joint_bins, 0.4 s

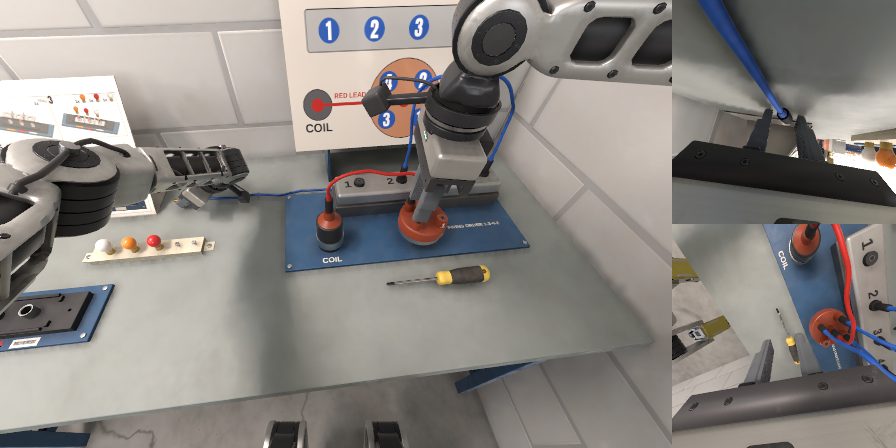R joints 104 40 -96 116 100 -86 -11, 381 -119 1022, 2 4 -100, 100 -7 2, 31. L joints 76 17 -122 41 57 -76 -58, 600 377 817, 18 77 -62, -97 23 0, 32. Torso joints 426. Base. Head 0 50. Camera 117 0 1294, 64 0 -77, 0 -100 0

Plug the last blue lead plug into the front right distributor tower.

128 128 128 128 128 128 128 73 128 127 128 127 128 128 127 0 128 128 128 128 128 128
